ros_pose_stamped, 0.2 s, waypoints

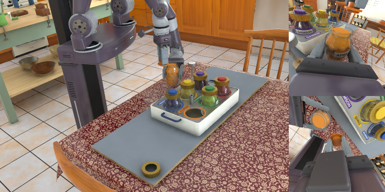R 381 -98 186, -1 -1 -100, 64 -77 0, 31. L 395 -27 79, 18 -97 -17, -98 -18 0, 69. Base. Camera 796 -1200 660, -38 79 -48, 92 38 -10
right_pose: {position: {x: 0.3808, y: -0.0977, z: 0.1863}, orientation: {x: 0.939, y: 0.343, z: -0.005, w: 0.003}}
right_gripper: {position: 0.0307}
left_pose: {position: {x: 0.3950, y: -0.0266, z: 0.0794}, orientation: {x: 0.589, y: -0.489, z: 0.496, w: 0.410}}
left_gripper: {position: 0.0691}
base: {forward: 0.0000, left: 0.0000, turn_left: 0.000}

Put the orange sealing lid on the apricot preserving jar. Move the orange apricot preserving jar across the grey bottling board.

right_pose: {position: {x: 0.3871, y: -0.0660, z: 0.1884}, orientation: {x: 0.923, y: 0.384, z: -0.002, w: 0.001}}
right_gripper: {position: 0.0191}
left_pose: {position: {x: 0.3930, y: -0.0715, z: 0.0803}, orientation: {x: 0.588, y: -0.488, z: 0.498, w: 0.410}}
left_gripper: {position: 0.0579}
base: {forward: -0.0001, left: 0.0007, turn_left: 0.000}
